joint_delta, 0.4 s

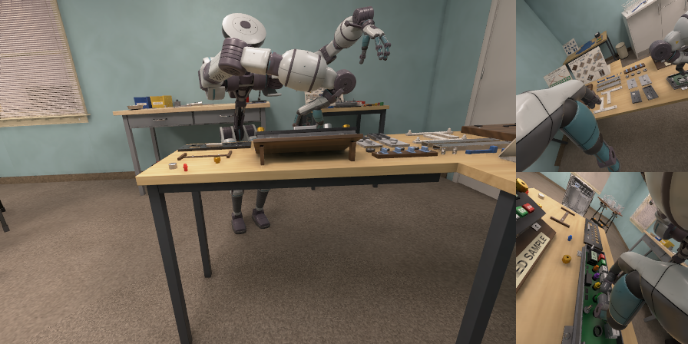R joints 133 -2 -110 68 -61 115 18, 695 103 796, -10 -7 -99, -64 -76 12, 0, tips 25 44 133, 27 69 136, 9 56 78. L joints 86 114 -28 115 107 -68 13, 521 573 1119, 0 0 -100, -100 0 0, 119, tips 22 14 152, 30 -130 154, 6 -130 154. Torso joints 269. Base. Camera 1592 -393 969, -91 27 -31, 30 95 -5

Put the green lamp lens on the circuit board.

R498499499499498498500500t501507496i501494497m500500500 B500500500
